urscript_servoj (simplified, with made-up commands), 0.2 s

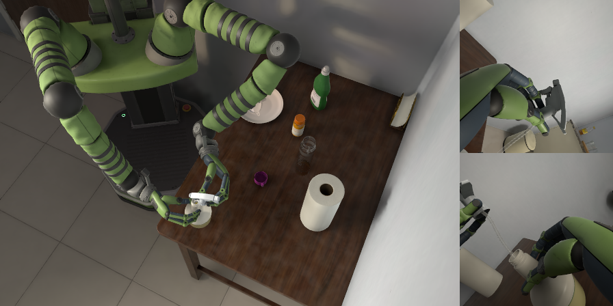R joints -21 82 -9 93 -32 -64 75, 640 202 106, 3 96 -27, 100 -1 6, 36, tips 16 13 148, 23 63 145, 6 65 144. L joints 48 65 35 126 -23 -83 43, 675 234 246, 84 -54 3, -54 -84 8, 26, tips 15 -23 147, 24 -62 143, 5 -65 144. Torso joints 552. Camera 1227 278 1487, -49 4 -87, 13 99 -3
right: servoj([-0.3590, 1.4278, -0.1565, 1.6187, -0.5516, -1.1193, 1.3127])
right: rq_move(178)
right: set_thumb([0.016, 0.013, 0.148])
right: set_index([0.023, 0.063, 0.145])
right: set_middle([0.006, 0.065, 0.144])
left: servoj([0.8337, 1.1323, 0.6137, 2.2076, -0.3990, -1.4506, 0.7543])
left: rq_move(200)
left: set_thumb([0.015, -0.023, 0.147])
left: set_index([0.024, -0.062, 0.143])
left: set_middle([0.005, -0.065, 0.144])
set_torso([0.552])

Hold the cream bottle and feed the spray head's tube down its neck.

right: servoj([-0.3584, 1.4284, -0.1560, 1.6173, -0.5526, -1.1151, 1.3163])
right: rq_move(210)
right: set_thumb([0.018, 0.039, 0.148])
right: set_index([0.020, 0.043, 0.137])
right: set_middle([0.006, 0.055, 0.140])
left: servoj([0.8367, 1.2202, 0.5306, 2.1548, -0.6177, -1.5355, 0.7732])
left: rq_move(231)
left: set_thumb([0.017, -0.051, 0.145])
left: set_index([0.021, -0.045, 0.137])
left: set_middle([0.006, -0.052, 0.139])
